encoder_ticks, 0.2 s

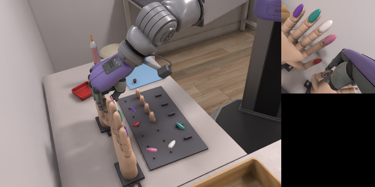R joints 18 88 213 -29 -52 22, 798 -313 928, -6 -27 -96, 83 -54 10, 0, tips 13 42 120, 16 63 122, 7 32 70, -8 28 64, -17 31 56. Torso joints 630. Base. Camera 1126 35 1312, -64 -47 -61, -52 85 -11
2251,3054,213,1721,1458,2293,0,13,42,120,16,63,122,7,32,70,-8,28,64,-17,31,56,630,0,0,2048

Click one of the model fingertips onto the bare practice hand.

2254,3045,215,1725,1463,2295,0,18,57,114,18,45,117,7,32,70,-9,29,62,-16,31,57,629,0,0,2048
